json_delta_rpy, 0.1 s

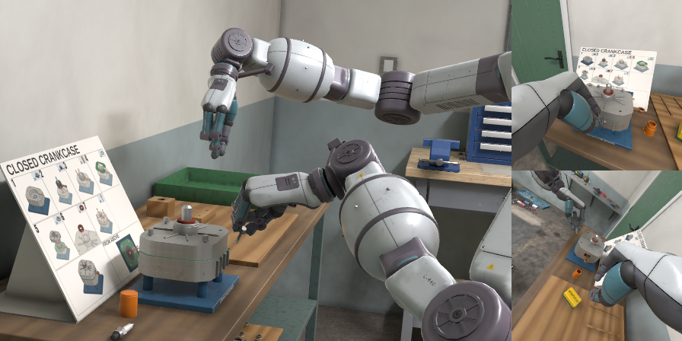R 756 -220 1104, 0 0 -100, 7 100 0, 10, tips 21 37 154, 24 81 155, 8 54 93. L 610 85 1008, 49 -38 -79, -80 -56 -22, 0, tips 23 -45 153, 24 -70 155, 9 -55 80. Base. Camera 272 1553 1380, 21 -96 -17, -97 -23 7

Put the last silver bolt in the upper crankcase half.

{"left": {"position": {"x": 3.8, "y": -3.9, "z": 7.4}, "rotation": {"roll": 2.5, "pitch": 2.3, "yaw": -2.2}, "middle": {"middle_x": 0.0, "middle_y": -0.5, "middle_z": -1.0}}}
